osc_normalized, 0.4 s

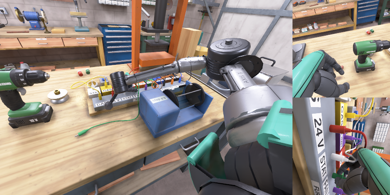R 540 -350 65, 1 -78 -63, 100 3 -2, 0, tips 14 36 124, 16 56 126, 7 45 63, -10 43 56, -22 42 51. L 536 266 285, -6 -48 -88, -99 10 1, 10, tips 15 -28 125, 15 -65 126, 7 -43 74, -10 -40 66, -22 -39 59. Base. Head -39 33. Camera 122 -55 411, 58 -54 -61, -63 -77 8

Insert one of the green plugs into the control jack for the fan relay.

[0.016, 0.006, 0.073, 0.000, 0.000, 0.000, 1.00, 0.000, 0.000, 0.000, 0.000, 0.000, 0.000, 0.000, 0.000, 0.000, 0.000, 0.000, 0.000, 0.000, 0.000, 0.000, 0.000, 0.000, 0.000, 0.000, 0.000, 0.000, 0.79, 0.000, 0.000, 0.000, 0.000, 0.000, 0.000, 0.000, 0.000, 0.000, 0.000, 0.000, 0.000, 0.000, 0.000, 0.000, 0.000, 0.000, 0.000, 0.000, 0.000]
